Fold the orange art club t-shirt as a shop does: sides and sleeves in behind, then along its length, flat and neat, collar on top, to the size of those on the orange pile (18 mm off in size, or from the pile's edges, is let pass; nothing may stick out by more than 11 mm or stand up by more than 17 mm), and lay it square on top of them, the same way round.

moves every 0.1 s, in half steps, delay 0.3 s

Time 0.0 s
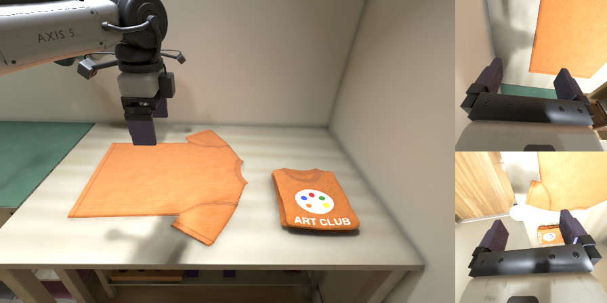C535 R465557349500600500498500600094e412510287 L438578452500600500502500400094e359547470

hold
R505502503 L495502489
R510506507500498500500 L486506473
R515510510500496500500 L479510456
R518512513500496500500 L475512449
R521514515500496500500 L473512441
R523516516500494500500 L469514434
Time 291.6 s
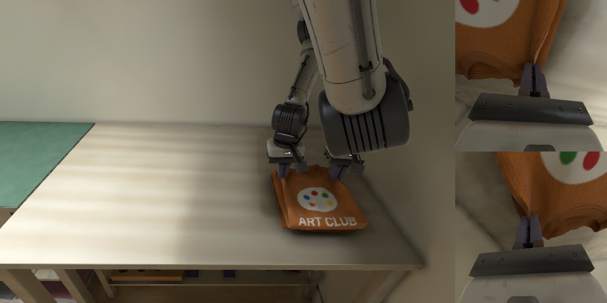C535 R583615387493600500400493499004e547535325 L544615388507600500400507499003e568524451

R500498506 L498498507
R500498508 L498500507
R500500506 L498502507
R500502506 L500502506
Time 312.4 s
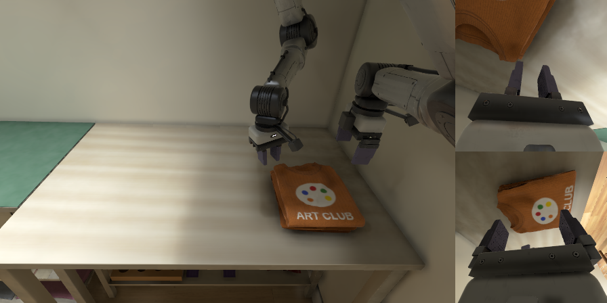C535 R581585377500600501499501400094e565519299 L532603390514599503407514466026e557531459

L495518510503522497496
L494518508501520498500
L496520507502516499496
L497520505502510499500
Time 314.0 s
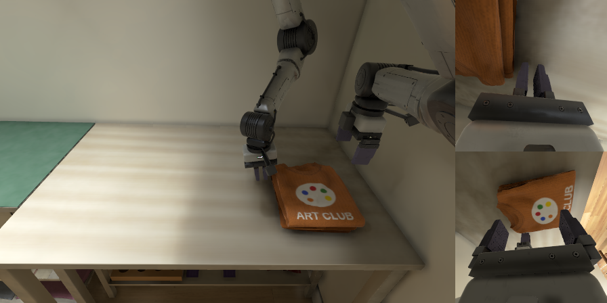C535 R581585377500600501499501400094e565519299 L530624394517599500401517498014e555533454

L515500500
L517500501
L515502500
L513502501
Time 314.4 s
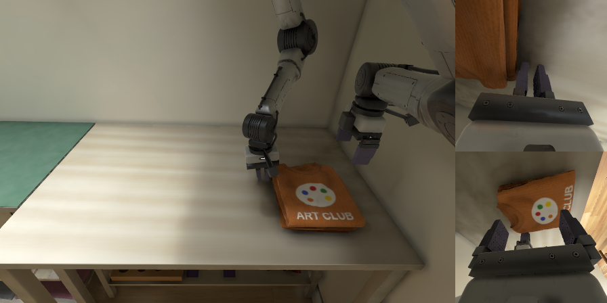C535 R581585377500600501499501400094e565519299 L532625394517599500402517498014e555533454

L508500500
L506500500
hold
hold
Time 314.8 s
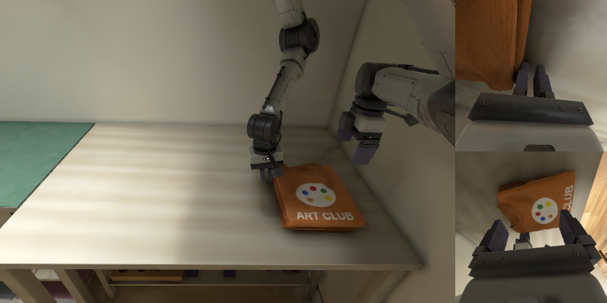C535 R581585377500600501499501400094e565519299 L535625394517599500401517498014e556532454

hold
L496500499
L489498499
L482498497
L480500497
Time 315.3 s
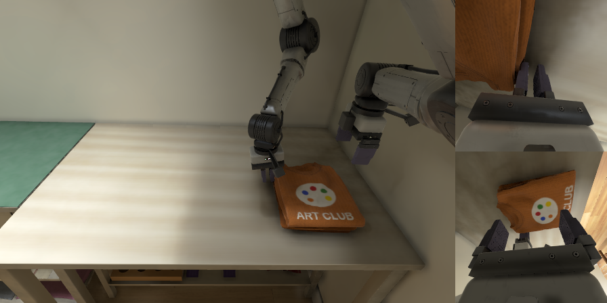C535 R581585377500600501499501400094e565519299 L535625394517599500402517498014e556532454

L481500499
L485498500
hold
L499500498
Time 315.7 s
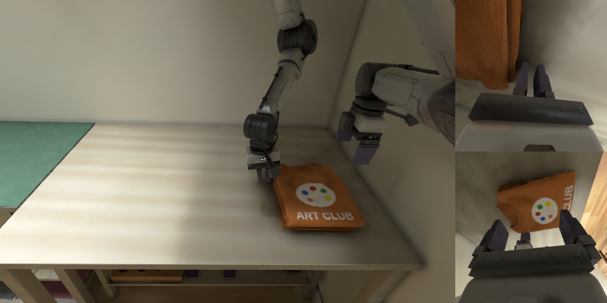C535 R581585377500600501499501400094e565519299 L531625393517599500402517498014e554533454

Le505498495
hold
L500500500
hold
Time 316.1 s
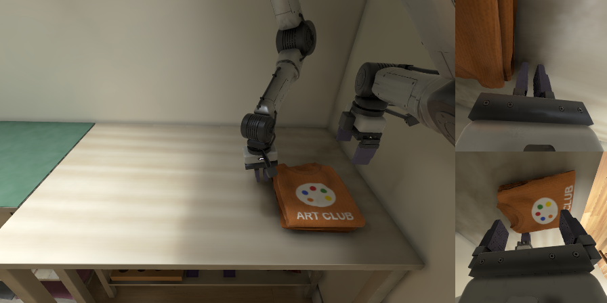C535 R581585377500600501499501400094e565519299 L530625393517599500401517498014e554534453

L498500494
L500500485
L501500475
L499500469
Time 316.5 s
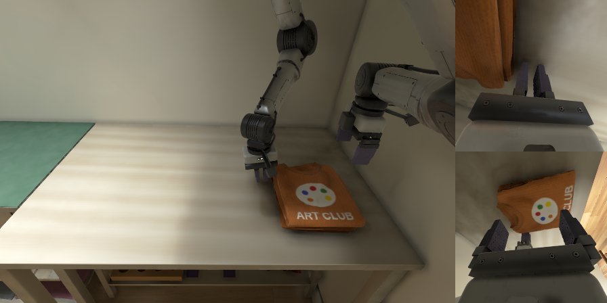C535 R581585377500600501499501400094e565519299 L530625393517599500402517498014e554534453

L501500466
L501500466
L501500475
L501500481
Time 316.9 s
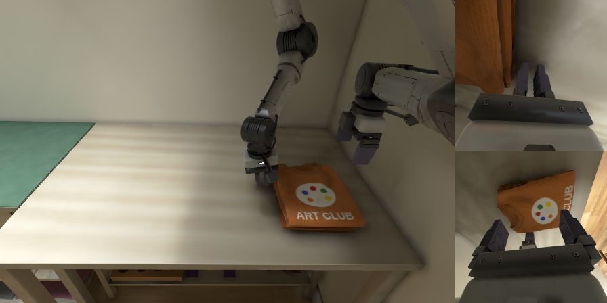C535 R581585377500600501499501400094e565519299 L530625387517599500401517498014e554535449

L503500489
L505500495
L510500497e509496493
L514500498e511496495
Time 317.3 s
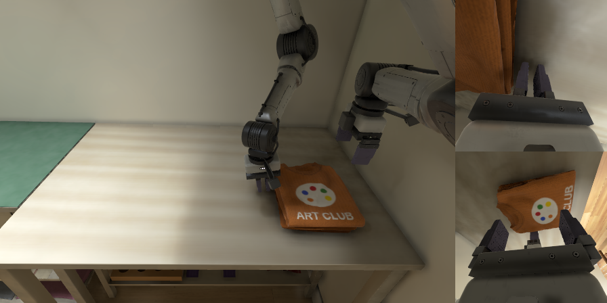C535 R581585377500600500499500400094e565519299 L531625382517599500401517498014e553536444

L516500498e508496498
L515502500e506496500
L513500501e506496498
L508500500
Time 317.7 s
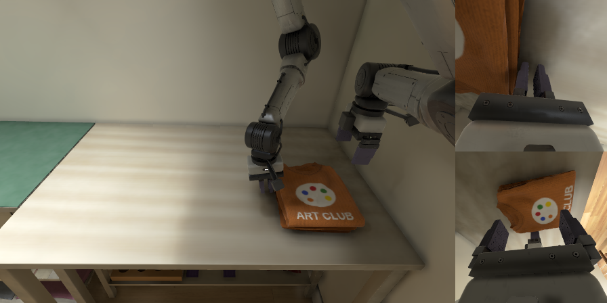C535 R581585377500600500499500400094e565519299 L533625381517599500402517498014e555535443

hold
hold
L496500499
L491500498
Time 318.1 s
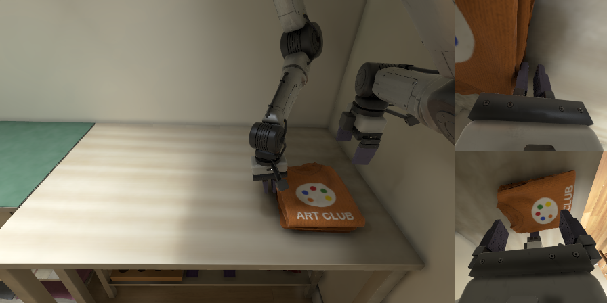C535 R581585377500600501499501400094e565519299 L535625381517599500401517498014e556534443

L485498498
L480498497
L482500497
L488500495
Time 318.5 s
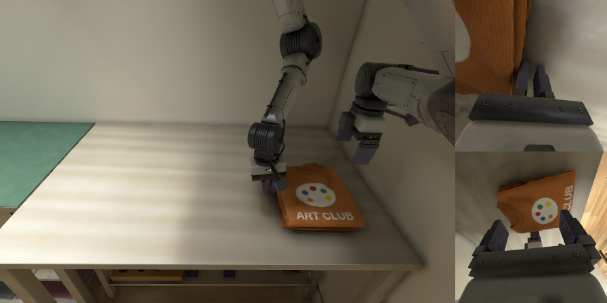C535 R581585377500600501499501400094e565519299 L533625381517599500402517498014e555535443

L493500491
L498498484
L499498475
L499500469
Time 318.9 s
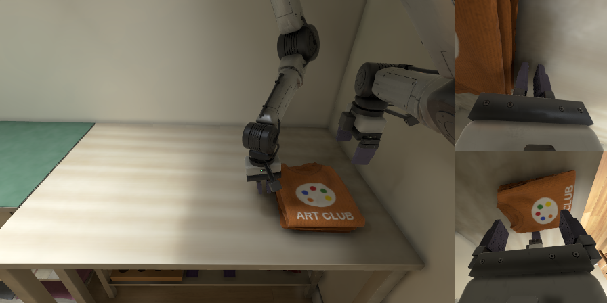C535 R581585377500600501499501400094e565519299 L530625380517599500402517498014e553536442

L499500467
L501498468
L501500475
L501500483e503500480
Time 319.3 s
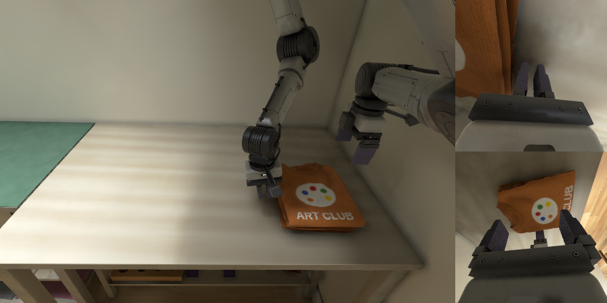C535 R581585377500600500499500400094e565519299 L530624374517599500401517498014e552537437

L503500489
L509500495
L510500499
L512500499
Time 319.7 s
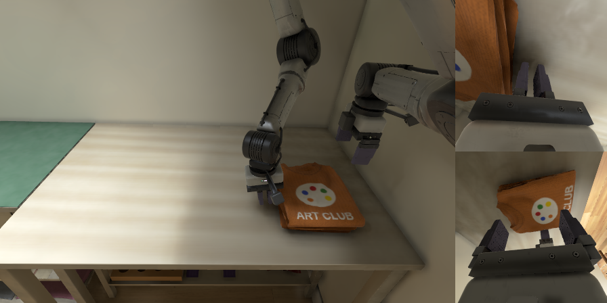C535 R581585377500600500500500400094e565519299 L531624369517599500402517498014e552537433

L516500498
L516500498
L510502499
L506502500
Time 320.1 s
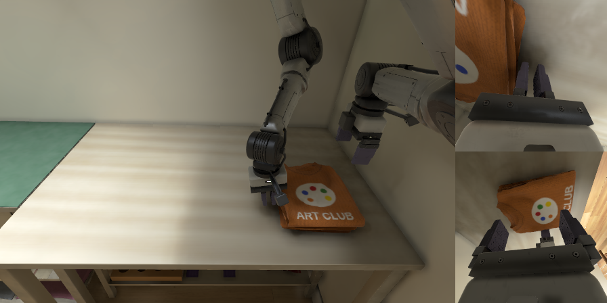C535 R581585377500600501499501400094e565519299 L533624369517599500402517498014e553536433

L504500501
hold
L496498499
L489498499
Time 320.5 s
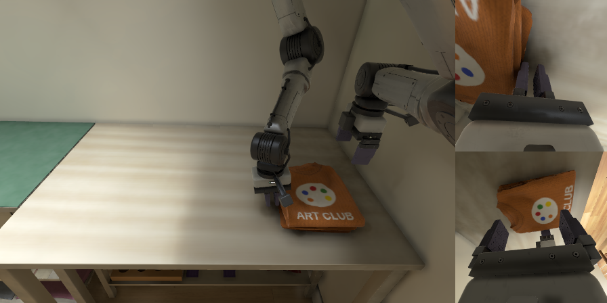C535 R581585377500600501499501400094e565519299 L535625369517599500401517498014e554536433

L484498501
L481498499
L483496499
L487496499
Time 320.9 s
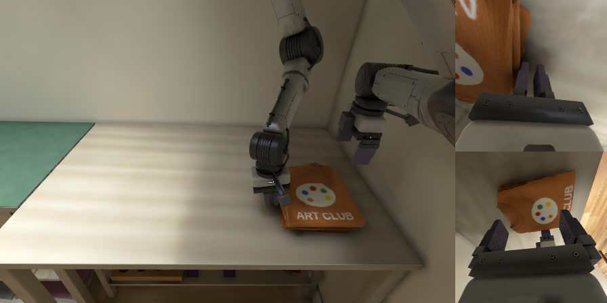C535 R581585377500600501499501400094e565519299 L533624369517599500402517498014e553536433

L494498502
L498500501
hold
hold
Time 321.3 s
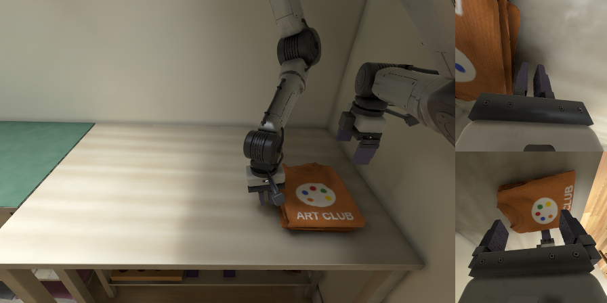C535 R581585377500600501499501400094e565519299 L531624369517599500401517498014e552537433

L498492501500500500504
L499482502500498500508
L499474502
L499468504501500502512e519490507
L499462504
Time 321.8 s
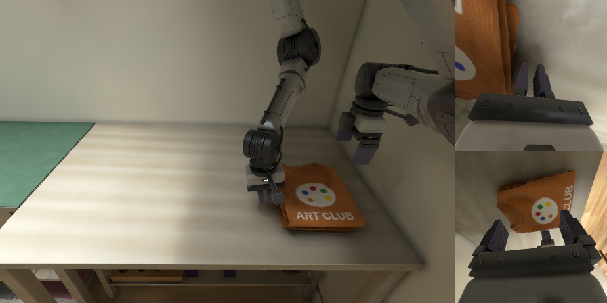C535 R581585377500600501499501400094e565519299 L530622369517599500402517498014e552537433

L499458504501500502508
L497458505501500504500
L499460504501500504509
L504462507499500504500
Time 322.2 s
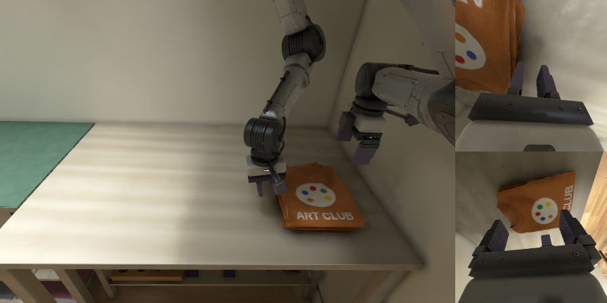C535 R581585377500600501499501400094e565519299 L530615370516599500401516498030e555535435

L505464509499500504510
L510464512501500504500e525482516
L514462513500502506510
L517460516500502506500
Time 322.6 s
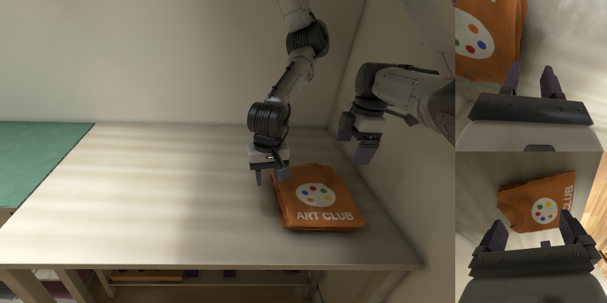C535 R581585377500600501499501400094e565519299 L530605371513599500401513497048e560532440

L520458519500500506509
L522460519500500506500
L524462518500500506509
L521464517500502506500
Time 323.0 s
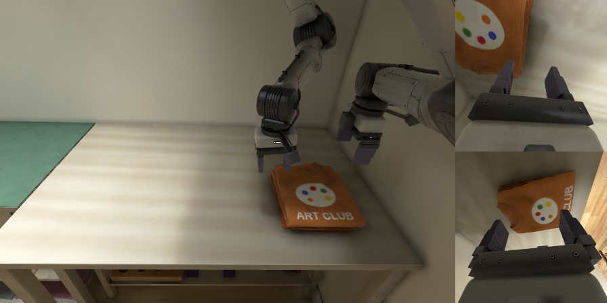C535 R581585377500600501499501400094e565519299 L534596375508600500400508498066e566527445

L521468517502502506510
L519474515502500506500
L516478512500500506510
L511484509
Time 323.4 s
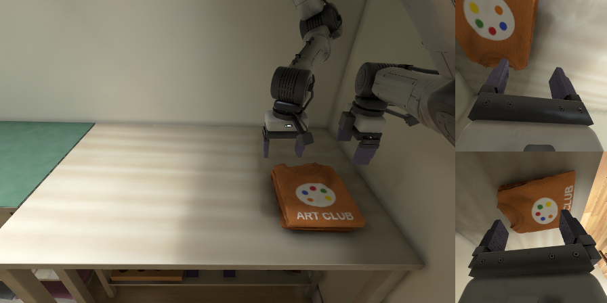C535 R581585377500600501499501400094e565519299 L538589378504600500400504499079e569523450

L508490506
hold
hold
hold
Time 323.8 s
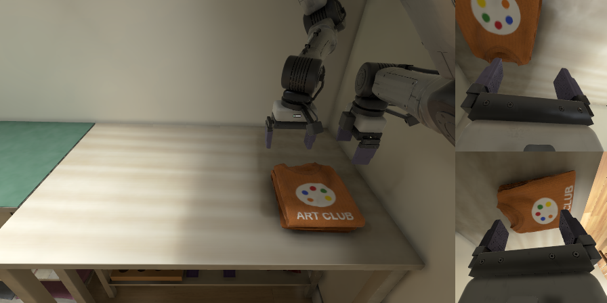C535 R581585377500600501499501400094e565519299 L542584381501600500400501499094e573519454

hold
hold
hold
hold
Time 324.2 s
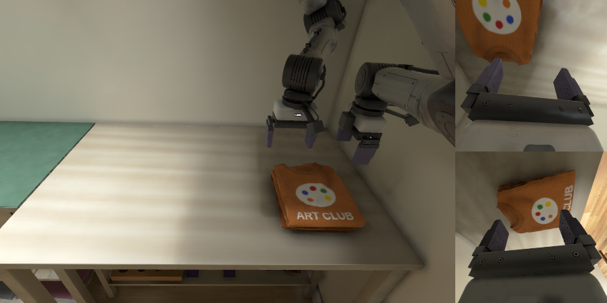C535 R581585377500600501499501400094e565519299 L542584381501600500400501499094e573519454

hold
hold
hold
hold
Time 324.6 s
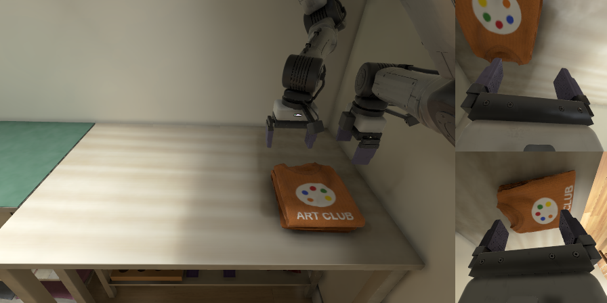C535 R581585377500600501499501400094e565519299 L542584381501600500400501499094e573519454

done
